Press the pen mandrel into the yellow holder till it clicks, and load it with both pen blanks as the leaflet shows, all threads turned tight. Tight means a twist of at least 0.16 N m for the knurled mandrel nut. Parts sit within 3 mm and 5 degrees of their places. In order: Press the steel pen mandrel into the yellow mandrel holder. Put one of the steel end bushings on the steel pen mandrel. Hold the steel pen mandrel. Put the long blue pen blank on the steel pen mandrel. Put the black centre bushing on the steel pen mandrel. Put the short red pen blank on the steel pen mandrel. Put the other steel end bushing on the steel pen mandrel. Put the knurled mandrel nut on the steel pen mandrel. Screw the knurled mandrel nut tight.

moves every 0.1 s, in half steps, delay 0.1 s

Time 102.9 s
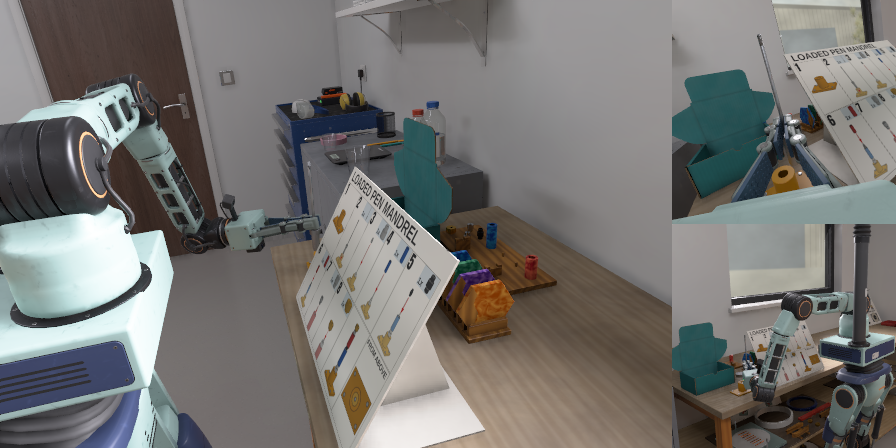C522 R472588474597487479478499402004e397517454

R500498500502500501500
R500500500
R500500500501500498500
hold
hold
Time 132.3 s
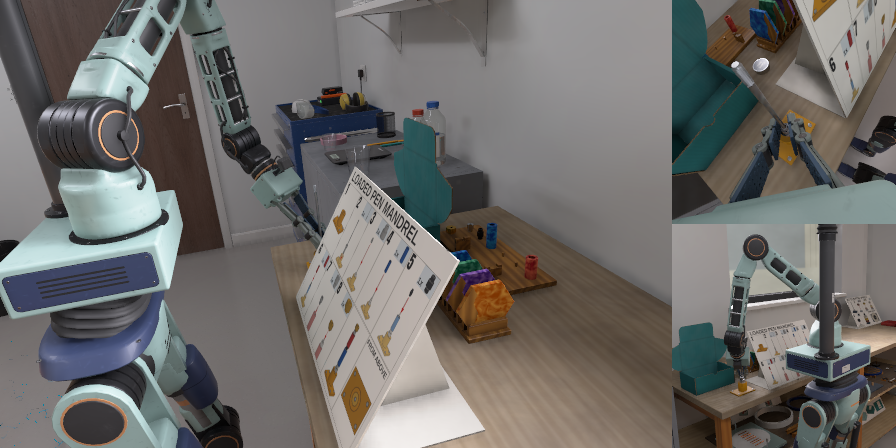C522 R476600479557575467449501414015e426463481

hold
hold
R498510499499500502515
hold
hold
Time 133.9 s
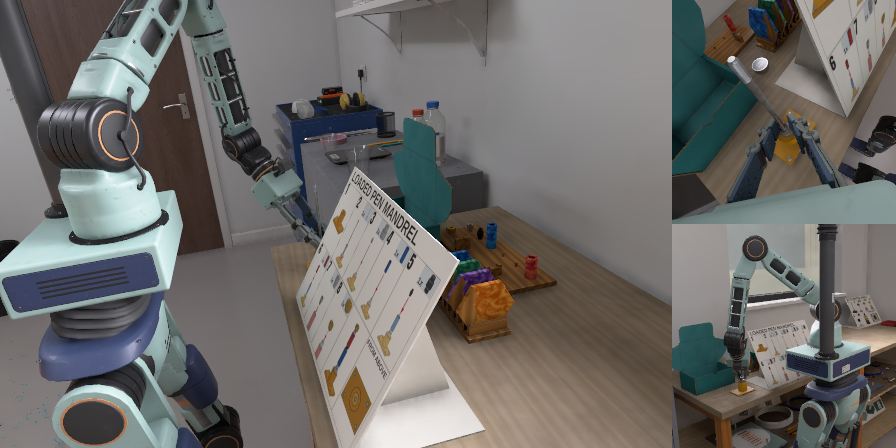C522 R476601479557575467449501414027e426463481

hold
hold
hold
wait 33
R486500509
R466488521
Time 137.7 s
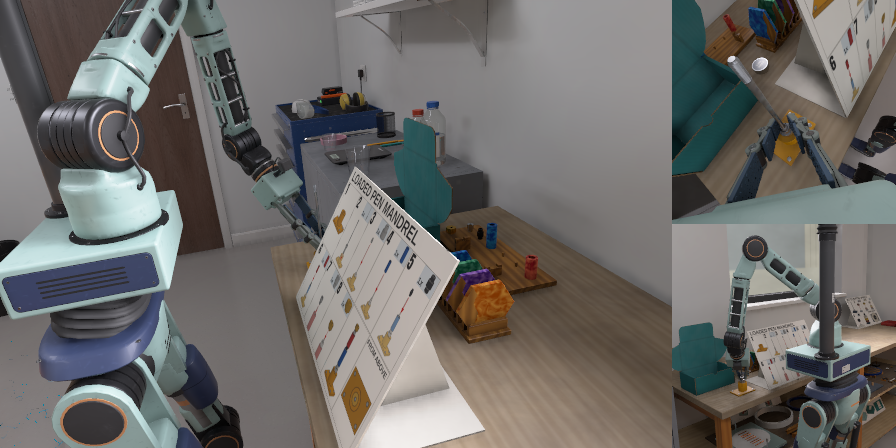C522 R476601479557575466449501414027e426463481

R453462529500498500500
R453430529497496496500
R465408522494494494510
R482398517491490491500
R498394508490488490500
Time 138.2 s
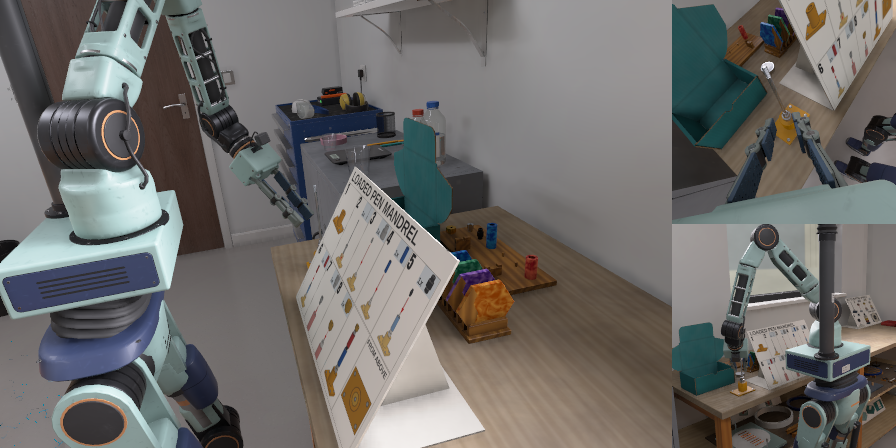C522 R466584486561573467453500412035e419455474

R512392504488486489500
R530396495484484487500
R550406486480480487500
R571418477478476486500
R584432470478476486500
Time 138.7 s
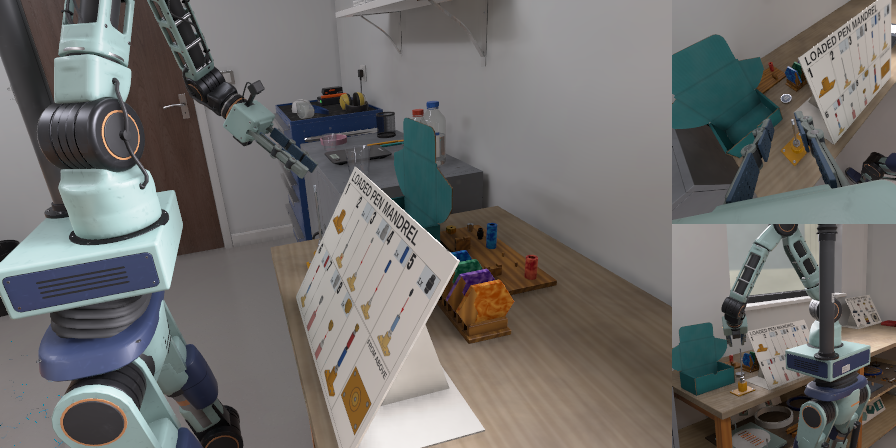C522 R473557485573562469467492406039e413443458

R593444466477474488500
R596456469480472491500
R601462468482468495500
R603472469488466501500
R600482469492466507500
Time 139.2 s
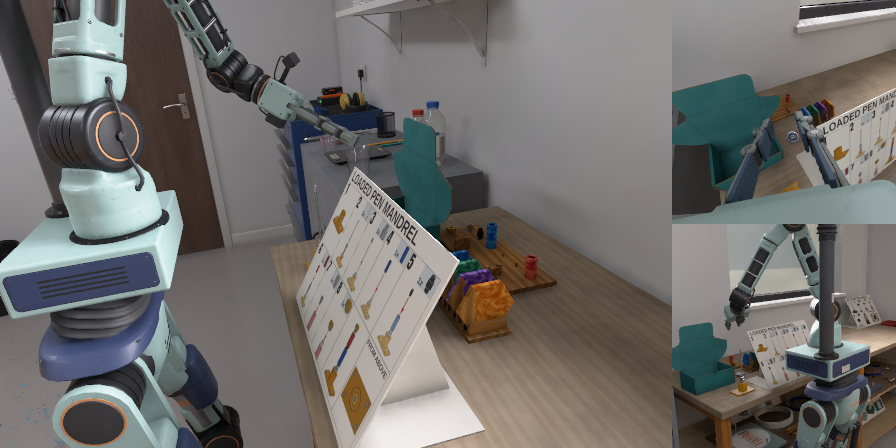C522 R499544476583552480492476403039e414438446

R596492472496466512500
R590500475499466515500
R589504477500466518500
R589504477499466520500
R587504476499466520500
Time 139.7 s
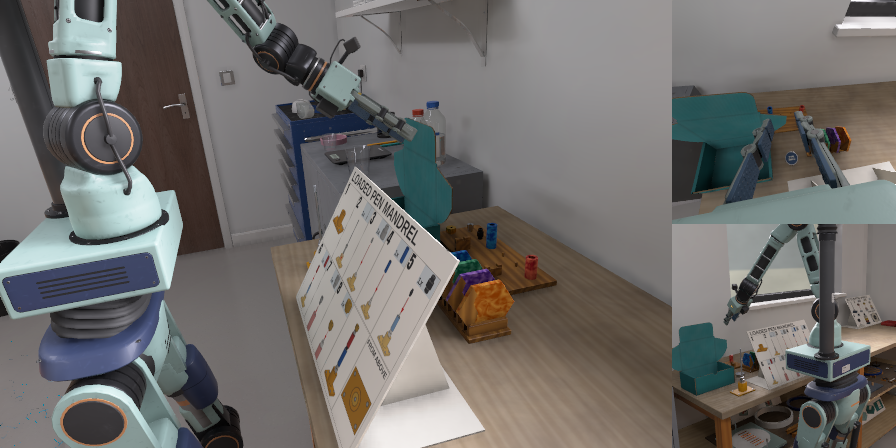C522 R524543469578563503525474407039e418436435

R587504476501466519500
R588506479501466519500
R585512484500466516500
R578522494501466514500
R574534501502466513500
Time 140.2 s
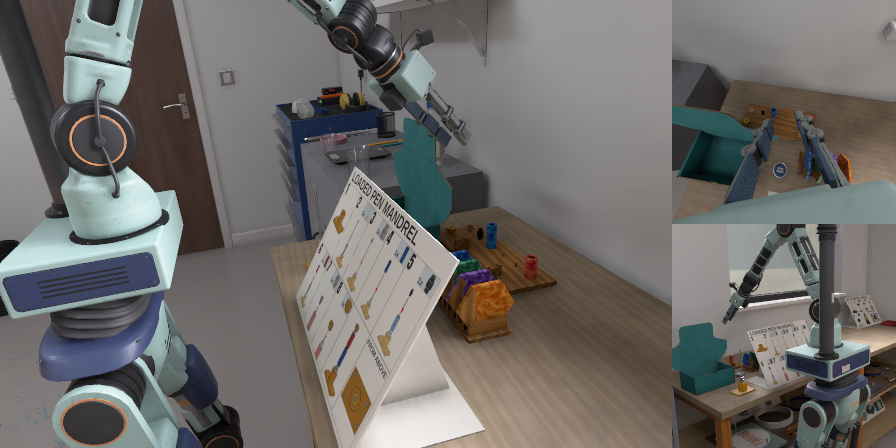C522 R547547464561575524556480420039e433440436

R570546510503464511500
R564558520507462508500
R558568527509462505500
R554578531509464505500
R552580534509464505500
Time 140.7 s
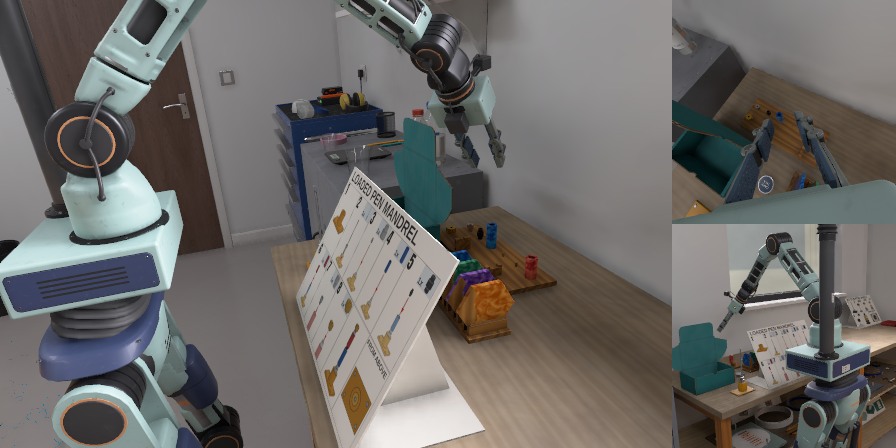C522 R564562468541579545582489443039e459456434

R545588535512466504500
R533596531512472502500
R519600528515480501500
R505598525515490501500e546588481
R497582519513496500500e530566486
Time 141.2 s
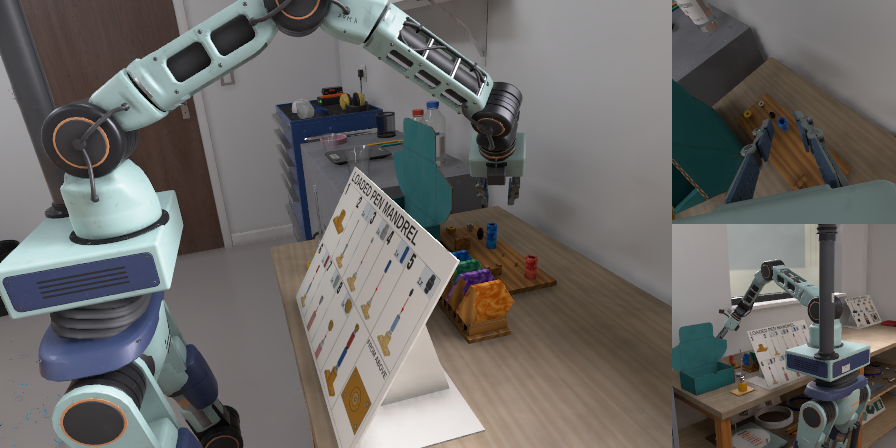C522 R573587476524576561594498466039e482484430

R492558514512500499500e517542489
R494536508507502499500
R496520503504502500500
R497512501
hold
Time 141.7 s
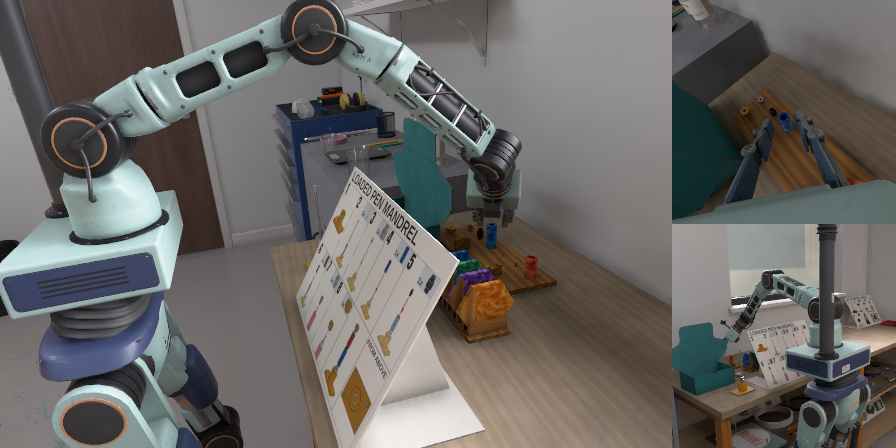C522 R572599478523571567594501466039e486495427

hold
hold
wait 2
R502516513
R507530524
R507538529
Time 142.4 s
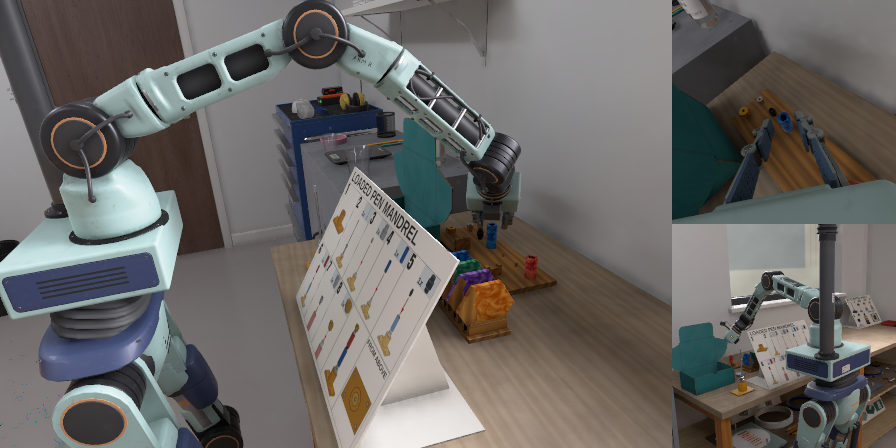C522 R572601480523571567594501466039e487496428

R507532524
R506526519
R506520514
R504512509
R503508506
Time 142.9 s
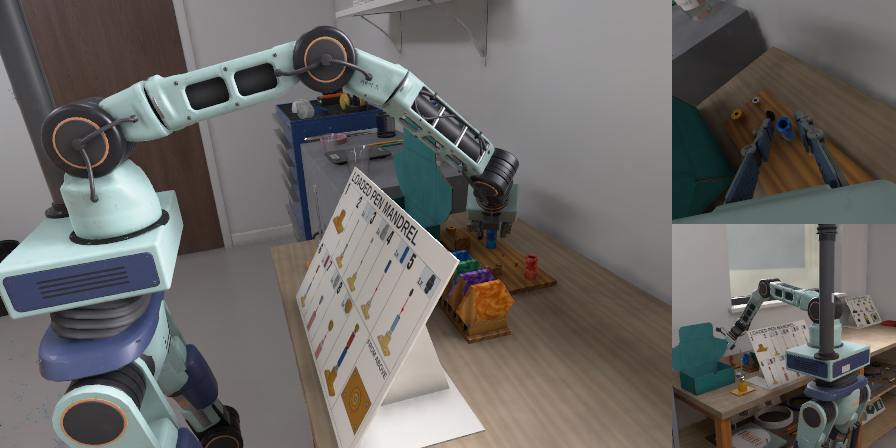C522 R574609486523571567594501466039e489505431

hold
hold
hold
R500500500500500500461
R500500500
hold
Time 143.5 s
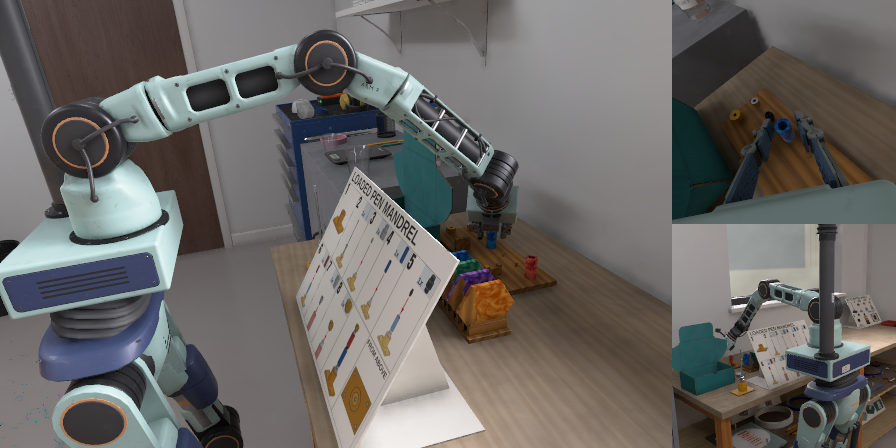C522 R574609486523571567594501466039e489506431

hold
hold
hold
R500488500
R501466498
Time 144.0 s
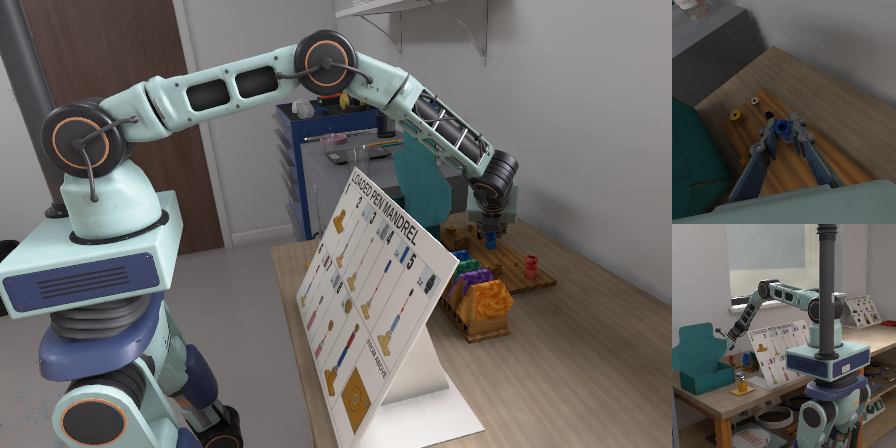C522 R574609486523571567594501466020e489506431

R500440491498498499500
R500422482496496498500
R502408474496494500500
R501402469496494500500
R491398466494500499500
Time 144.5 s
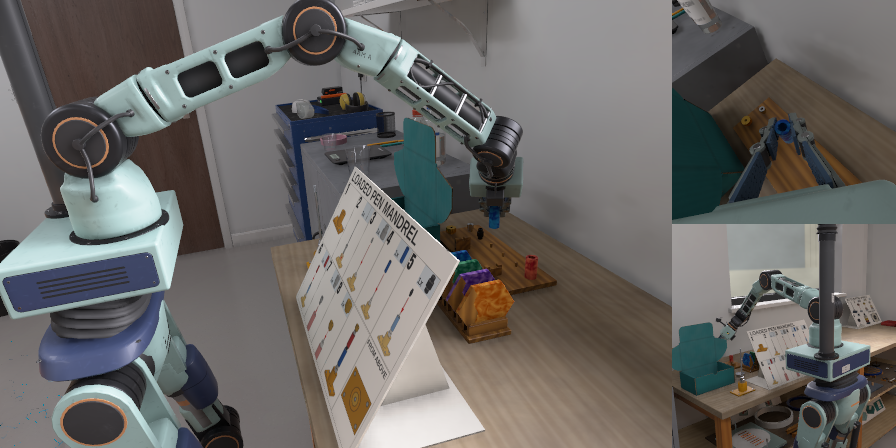C522 R575593483523572566595499468020e486494430

R479400464492508498500
R466408466490518497500
R454426467488528498500
R449434468486534497500
R446438469486536497500
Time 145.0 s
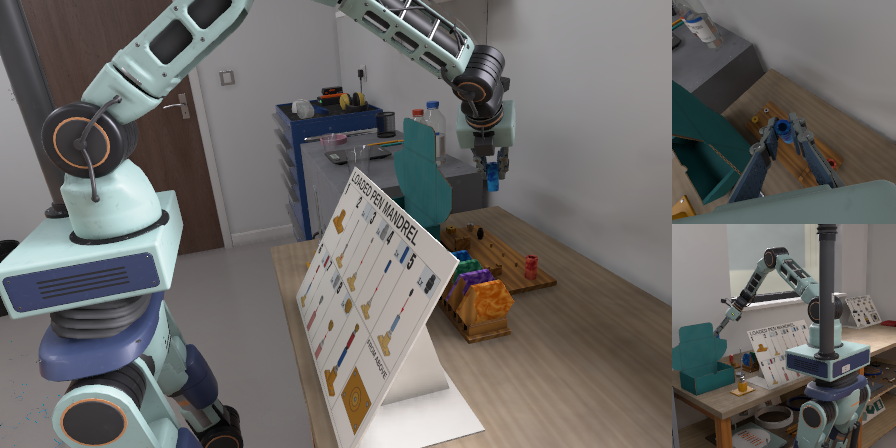C522 R568567473533576556590493457020e471467430

R445444471488534498500
R445444471488536496500
R444448477489536494500
R439456483490536493500
R438468492493534492500
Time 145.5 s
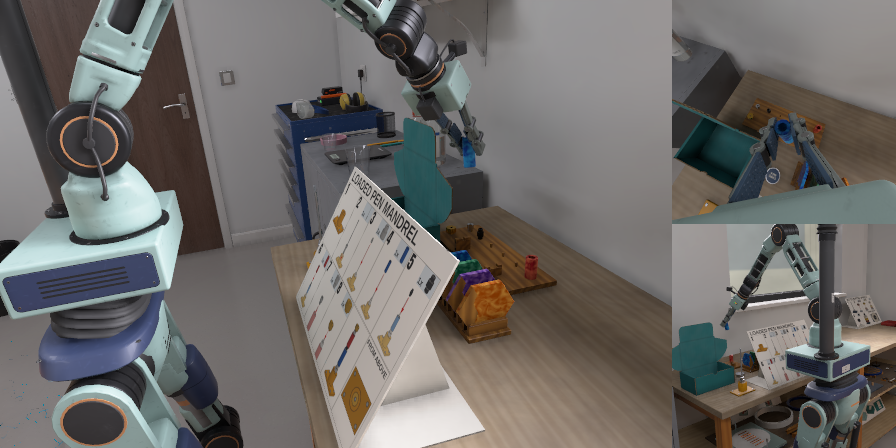C522 R553551465552578534570483431020e445446434

R440480502496530491500
R442488507498530487500
R439496517500530484500
R431502527503528481500
R428506529504530480500
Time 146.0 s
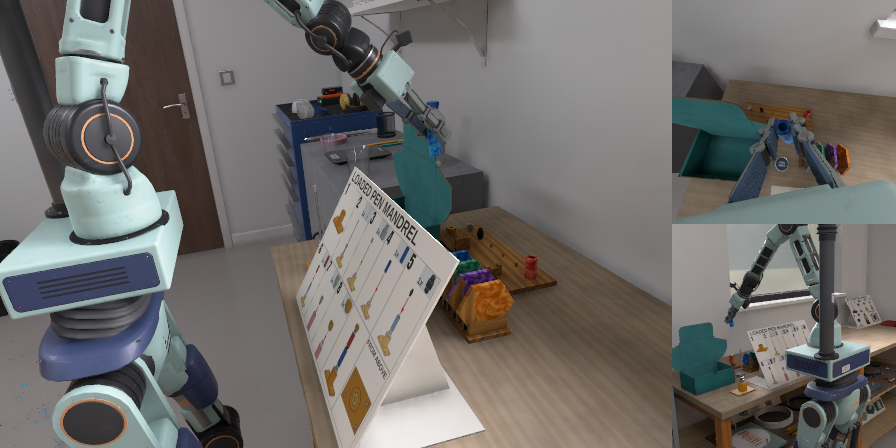C522 R536545466568572515545475414020e423438440

R424510528502532479500
R426508529501532480500
R424510528503532481500
R423512525508532486500
R423512520509534491500
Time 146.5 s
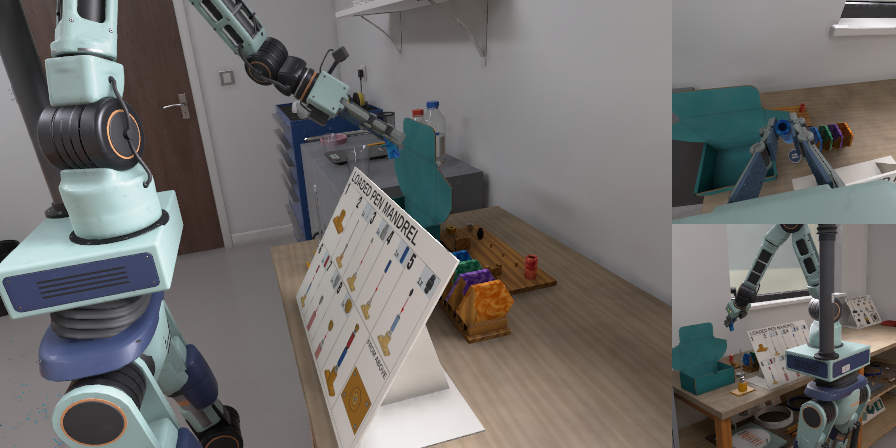C522 R516546474582556496514473405020e411438447

R426516515511536497500
R431518511512536502500
R435520506517534507500
R440520502518532509500
R442518503518532512500
